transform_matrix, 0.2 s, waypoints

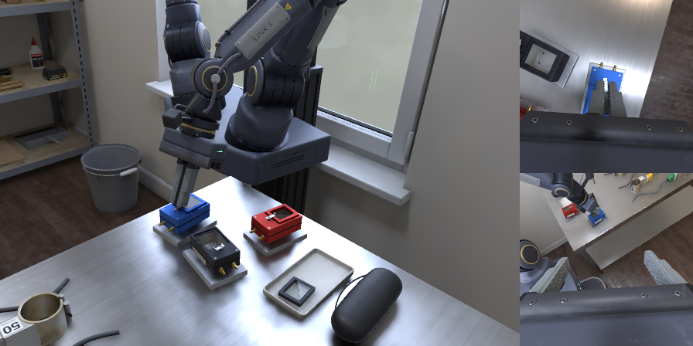R 350 -23 363, 18 72 -67, 94 -32 -8, 110. L 405 361 70, 38 13 -92, 33 -94 0, 6. Camera 749 998 536, -56 -67 -49, -79 61 6
right matrix: 0.273 0.944 0.184 0.350 0.617 -0.318 0.720 -0.023 0.738 -0.083 -0.669 0.363; gripper: 0.110
left matrix: 0.865 0.331 0.378 0.405 0.304 -0.944 0.132 0.361 0.401 0.001 -0.916 0.070; gripper: 0.006

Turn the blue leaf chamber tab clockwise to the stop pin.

right matrix: 0.272 0.944 0.184 0.350 0.617 -0.318 0.720 -0.023 0.738 -0.082 -0.669 0.363
left matrix: 0.900 0.191 0.393 0.404 0.176 -0.982 0.074 0.363 0.400 0.003 -0.917 0.070; gripper: 0.005
